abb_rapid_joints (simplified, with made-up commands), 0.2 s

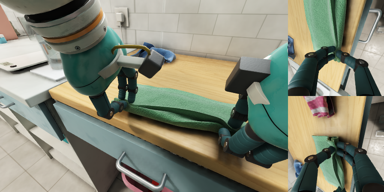R joints 94 37 -92 130 55 -86 -61, 362 -37 910, 46 0 -89, -89 2 -46, 3, tips 0 -11 146, 12 10 147, -12 9 147. L joints 95 59 -102 144 -131 78 -64, 352 159 909, 45 4 -89, -89 -3 -45, 0, tips 0 8 143, 12 -9 146, -12 -9 146. Torso joints 486. Base. Head 25 35. Camera 188 37 1060, 74 35 -57, 42 -91 0
T_ROB_R: MoveAbsJ [94.1,37.1,-91.6,130.3,54.9,-86.2,-60.9], v10, fine, tool0;
T_ROB_R: g_MoveTo 2.8;
T_ROB_R: Set_thumb [0.0,-10.7,145.8];
T_ROB_R: Set_index [11.5,9.8,147.2];
T_ROB_R: Set_middle [-11.5,8.7,147.2];
T_ROB_L: MoveAbsJ [95.4,59.3,-101.8,143.5,-131.0,78.4,-64.3], v10, fine, tool0;
T_ROB_L: g_MoveTo 0.3;
T_ROB_L: Set_thumb [0.0,8.3,143.2];
T_ROB_L: Set_index [11.5,-8.8,145.8];
T_ROB_L: Set_middle [-11.5,-9.3,145.8];
Set_torso [486.2];
Set_base [0.0,0.0,0.0];
Set_head [25.1,34.9];

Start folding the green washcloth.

T_ROB_R: MoveAbsJ [94.0,38.0,-90.8,130.1,56.9,-85.1,-62.1], v20, fine, tool0;
T_ROB_R: g_MoveTo 0.0;
T_ROB_R: Set_thumb [0.0,-10.7,143.8];
T_ROB_R: Set_index [11.5,11.8,145.2];
T_ROB_R: Set_middle [-11.5,10.7,145.2];
T_ROB_L: MoveAbsJ [96.0,60.1,-101.3,143.2,-128.4,77.1,-65.7], v20, fine, tool0;
T_ROB_L: g_MoveTo 2.2;
T_ROB_L: Set_thumb [0.0,13.3,143.2];
T_ROB_L: Set_index [11.5,-12.8,144.8];
T_ROB_L: Set_middle [-11.5,-13.3,144.8];
Set_base [0.2,0.0,0.0];
